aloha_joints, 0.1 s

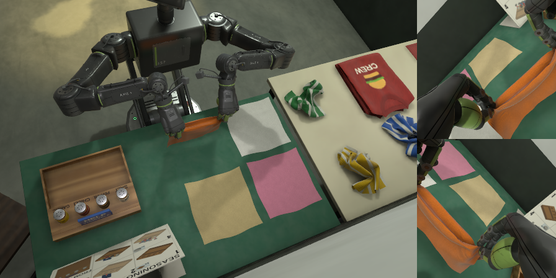R joints 105 42 -82 122 75 -86 68, 435 -99 155, -2 -1 -100, 98 21 -2, 0, tips 15 41 123, 25 51 125, 5 52 124, -10 43 56, -22 42 51. L joints 96 40 -72 123 71 -94 68, 430 92 159, 0 0 -100, -98 21 0, 0, tips 16 -42 123, 24 -51 126, 6 -52 124, -10 -43 56, -22 -42 51. Torso joints 277. Base. Camera 946 -297 1216, -37 26 -89, 37 92 11
[1.683, 0.691, -1.250, 2.148, 1.245, -1.638, 1.191, 0.00, 0.016, -0.042, 0.123, 0.024, -0.051, 0.126, 0.006, -0.052, 0.124, -0.010, -0.043, 0.056, -0.022, -0.042, 0.051, 1.833, 0.736, -1.437, 2.129, 1.318, -1.500, 1.194, 0.00, 0.015, 0.041, 0.123, 0.025, 0.051, 0.125, 0.005, 0.052, 0.124, -0.010, 0.043, 0.056, -0.022, 0.042, 0.051, 0.277, 0.000, 0.000, 0.000]

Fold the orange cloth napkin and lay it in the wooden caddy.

[1.685, 0.688, -1.249, 2.145, 1.246, -1.640, 1.191, 0.00, 0.017, -0.055, 0.118, 0.021, -0.041, 0.122, 0.006, -0.046, 0.121, -0.011, -0.042, 0.056, -0.022, -0.042, 0.051, 1.833, 0.736, -1.437, 2.129, 1.318, -1.500, 1.194, 0.00, 0.017, 0.054, 0.118, 0.022, 0.043, 0.122, 0.005, 0.048, 0.122, -0.010, 0.043, 0.055, -0.022, 0.042, 0.051, 0.277, 0.000, 0.000, 0.000]
